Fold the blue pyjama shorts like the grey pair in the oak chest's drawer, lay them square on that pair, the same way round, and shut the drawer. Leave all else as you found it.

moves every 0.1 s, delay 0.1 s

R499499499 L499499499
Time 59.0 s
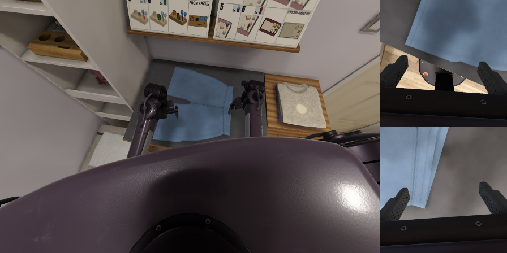C567 R573677348500600500598500519110e554620259 L467657328500600500598500519110e446620241

B499498499
B495493496
B490486492
B485478489
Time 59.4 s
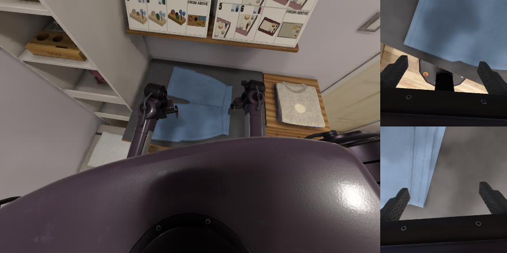C567 R574677348500600500598500519110e556620258 L468658328500600500598500519110e448620240

B481471485
R504500498 L504499498 B477466481
B473461478
B469456476
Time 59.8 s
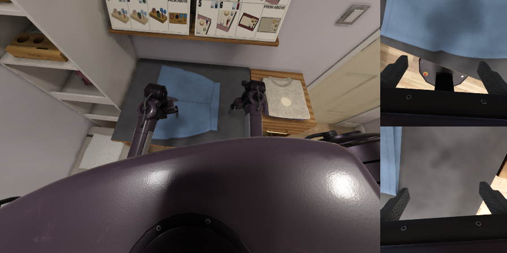C567 R573677348500600500598500519110e554620259 L467657328500600500598500519110e446620241

B466452474
B464449472
B462446471
B461444470
